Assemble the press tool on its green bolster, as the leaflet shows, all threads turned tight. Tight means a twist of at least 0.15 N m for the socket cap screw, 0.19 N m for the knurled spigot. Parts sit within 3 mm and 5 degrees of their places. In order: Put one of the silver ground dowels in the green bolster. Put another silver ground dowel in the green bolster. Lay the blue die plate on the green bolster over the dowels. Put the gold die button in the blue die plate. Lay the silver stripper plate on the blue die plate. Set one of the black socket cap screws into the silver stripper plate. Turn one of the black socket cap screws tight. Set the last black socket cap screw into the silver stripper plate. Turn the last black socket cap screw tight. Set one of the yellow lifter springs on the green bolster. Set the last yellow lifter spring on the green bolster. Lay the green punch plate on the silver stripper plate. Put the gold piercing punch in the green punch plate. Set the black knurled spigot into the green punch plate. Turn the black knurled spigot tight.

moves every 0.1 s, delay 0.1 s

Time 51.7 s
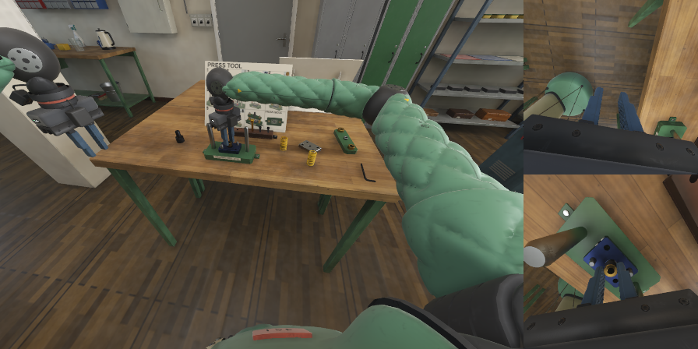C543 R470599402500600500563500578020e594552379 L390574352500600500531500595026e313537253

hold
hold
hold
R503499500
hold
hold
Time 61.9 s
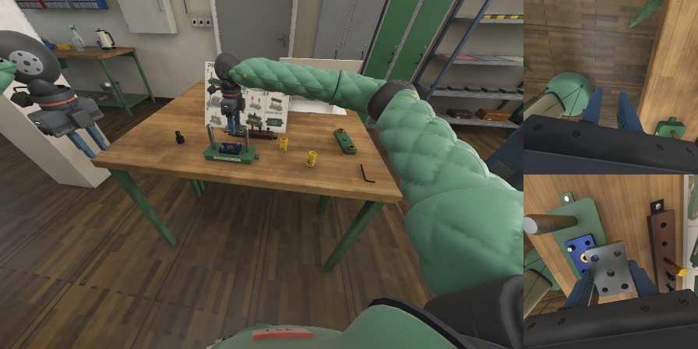C543 R474591412501600500520500598056e595549379 L390575351500600500531500595026e313537253

R497517477e498512501
R501516489e497509501
R502507497500500500500
hold
hold
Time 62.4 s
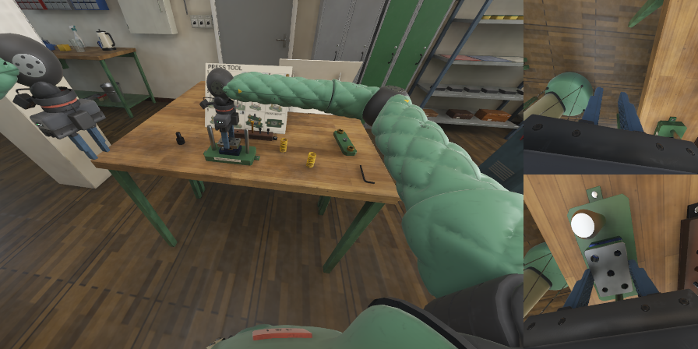C543 R470600402500600500517500599056e594553379 L390576351500600500531500595026e312537253

hold
R501497499
hold
R502498500
hold
R502497499
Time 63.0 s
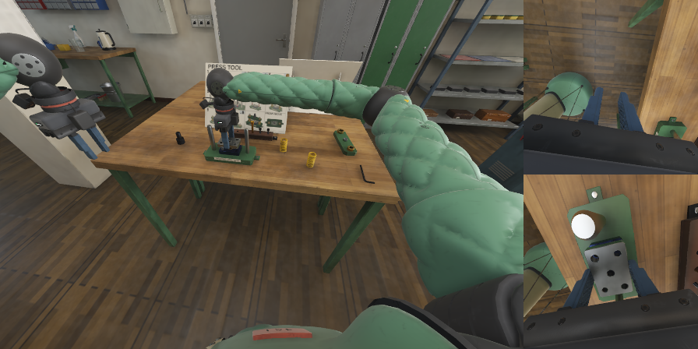C543 R470600403500600500517500599056e594553379 L390575351500600500531500595026e312537253

hold
hold
R501498499500499500500
R501499499
R501499499500499500500
R501499499
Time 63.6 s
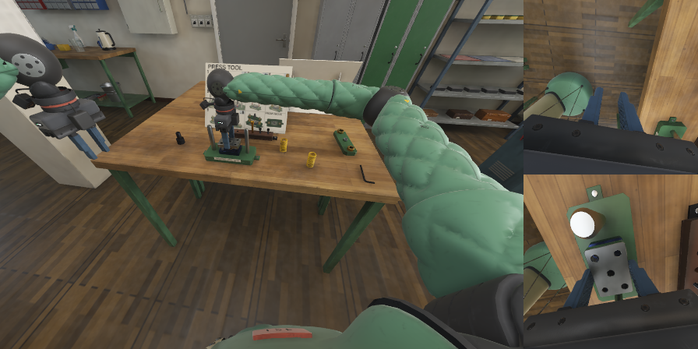C543 R470600402500600500516500599056e594553379 L390576351500600500531500595026e313537253

R501500499
R501500499
R501500499
R501500499
hold
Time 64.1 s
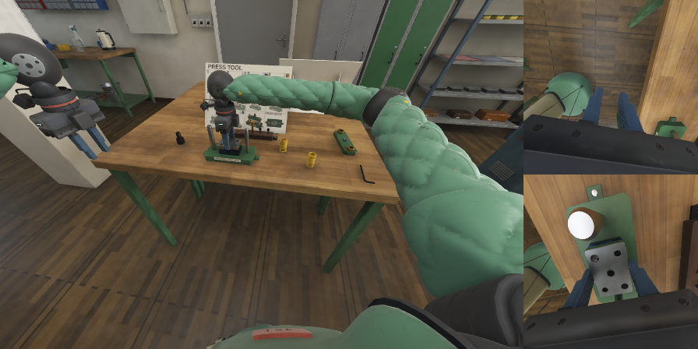C543 R470601402500600500515500599056e594554379 L390576351500600500531500595026e313537253

hold
hold
R501501499
R501504499
R501505499
R501502499
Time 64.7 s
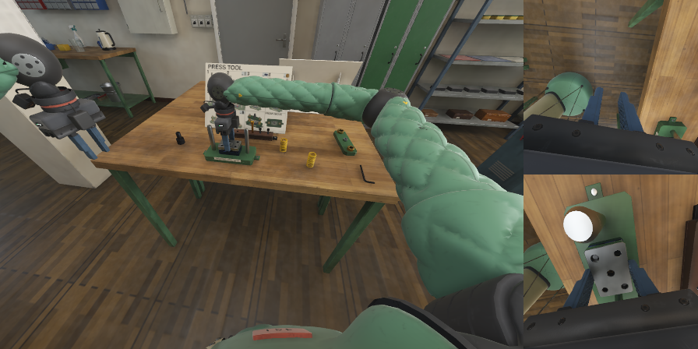C543 R470603402500600500515500599056e594555379 L390575351500600500531500595026e313537253

R502500499
hold
hold
hold
R501500499500500500519
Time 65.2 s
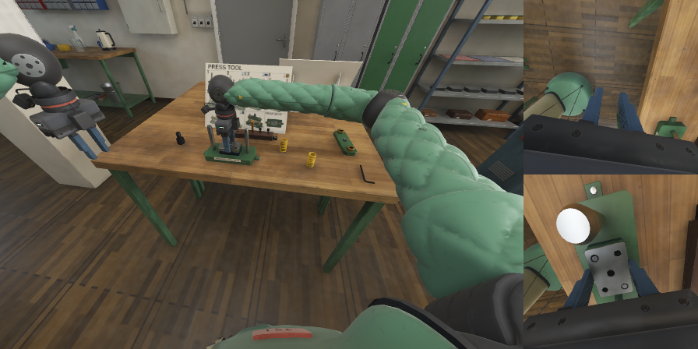C543 R470604402500600500515500599056e595555379 L390576352500600500531500595026e313537253

hold
hold
hold
hold
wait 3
R501496499
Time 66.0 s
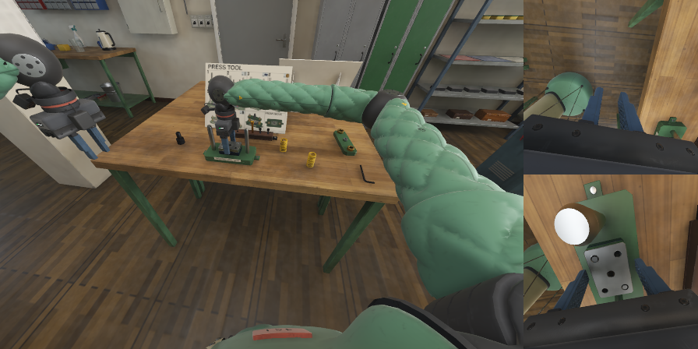C543 R470605402500600500515500599075e595555379 L390576352500600500531500595026e313537253

R501486500
R503474502500499500500
R508464512500495500500
R515463523500490500500
R523472536500485500500
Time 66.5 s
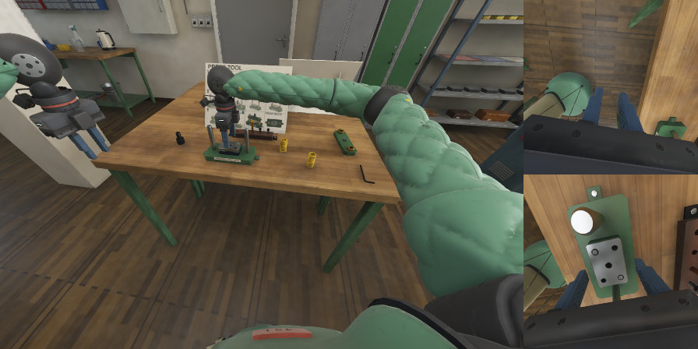C543 R471596404500600500513500599075e595552379 L390576352500600500531500595026e313537253

R528486542500481500500
R535494544500479500500
R540496542500479500500
R545497535500479500500
R548497529501479500500
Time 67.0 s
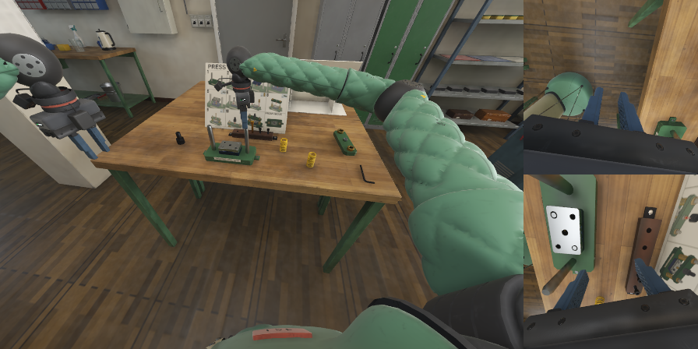C543 R486588425500600499480501598075e602549377 L390576352500600500531500595026e312537253

R549502524501480500500e525504491
R546508520500482500500e523505491
R534515514500487500500
R518518507500493500500
R506513502
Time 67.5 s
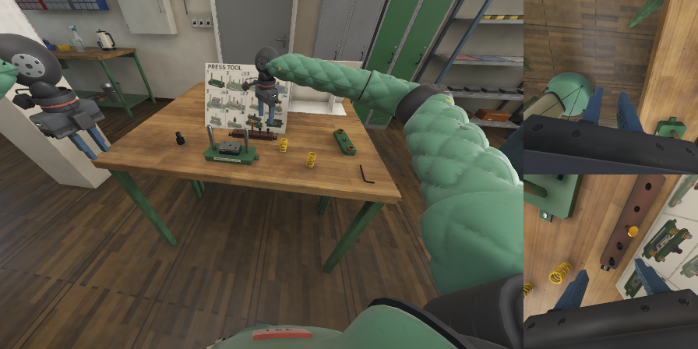C543 R508591437500600500450500587075e616550372 L389575351500600500531500595026e312537253

hold
hold
hold
R503508499500500500460
R503518499500500500460
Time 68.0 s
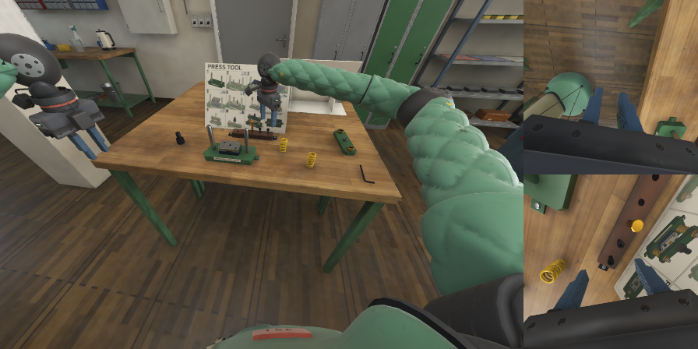C543 R509595438500600500448500585075e617552371 L389575351500600500531500595026e312537253

R502523499500500500460
R501519499
R501511499500500500475
hold
hold
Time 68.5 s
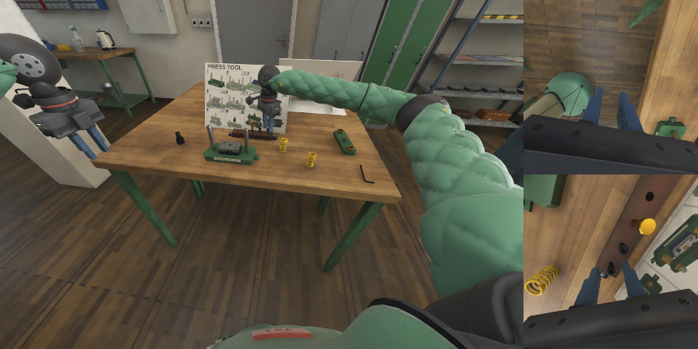C543 R510604438501600500448501585035e617556371 L389575351500600500531500595026e312537253

hold
hold
hold
R501499499500500501473
hold
hold
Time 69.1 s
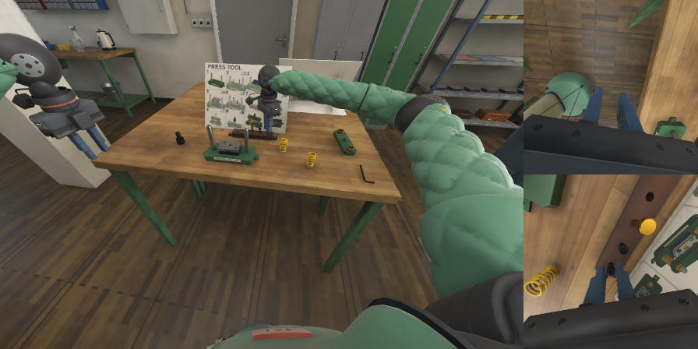C543 R510604438500600500448500585012e617556371 L389575351500600500531500595026e312537253

hold
R501495499
R501488500
R501482499
R500479498501499500500
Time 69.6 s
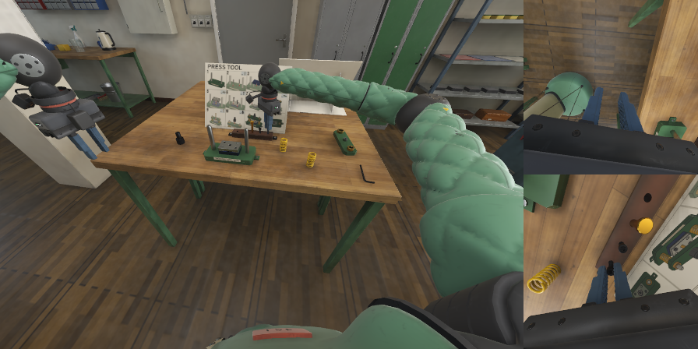C543 R510602438500600500448500585012e617556371 L389575351500600500531500595026e312537253

R494477493500490500500
R484476486500477500500
R475478479500466500500
R471484476500460500500
R468488474500456500500e477495509
